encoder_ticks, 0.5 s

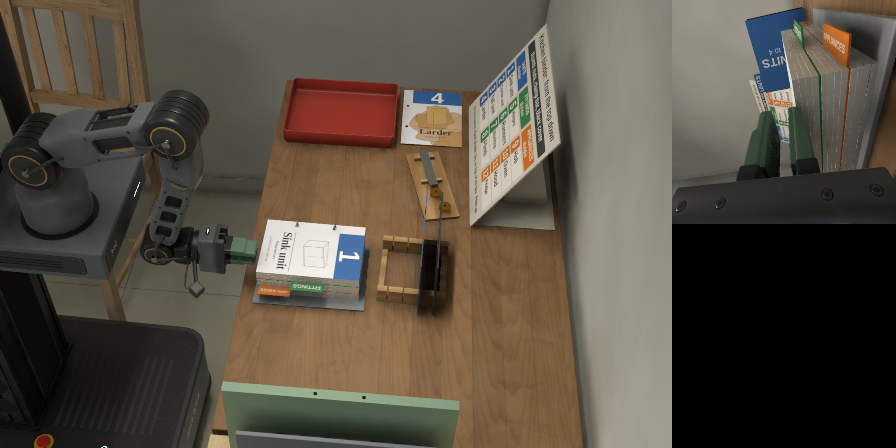R joints 6 61 139 -8 -107 -93, 456 -17 86, 100 3 -5, -5 -1 -100, 12. Torso joints 519. Base. Camera 772 -1216 1464, -8 68 -73, 99 12 0
2116,2741,3630,1959,834,989,12,519,0,0,2048

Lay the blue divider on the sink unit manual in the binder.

2189,2679,3658,1847,845,917,12,519,0,0,2048
